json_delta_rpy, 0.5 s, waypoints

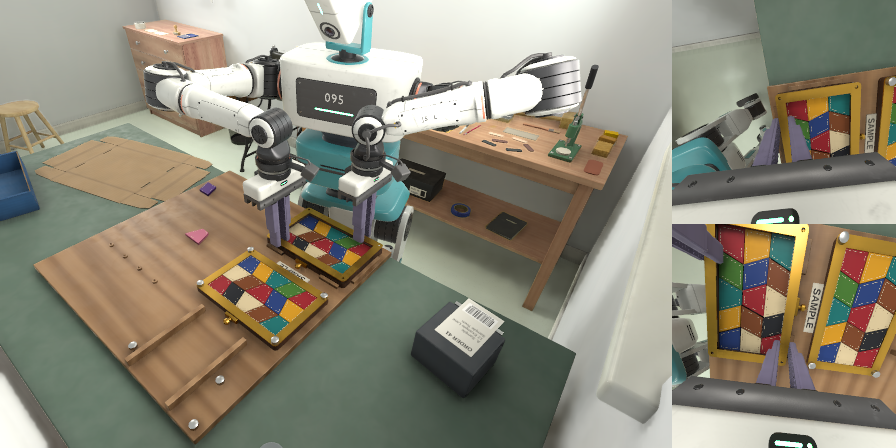R 413 -13 46, 0 -1 -100, 96 -27 0, 16. L 324 149 45, 0 0 -100, 96 -27 0, 16. Base. Camera 987 352 602, -73 -30 -61, -39 92 2

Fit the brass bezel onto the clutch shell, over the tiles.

{"right": {"position": {"x": 0.2, "y": 0.0, "z": -5.2}, "rotation": {"roll": 0.0, "pitch": -0.1, "yaw": 0.0}, "grip": 0.00}, "left": {"position": {"x": 0.4, "y": 0.1, "z": -5.4}, "rotation": {"roll": 0.0, "pitch": 0.0, "yaw": -0.1}, "grip": 0.00}}
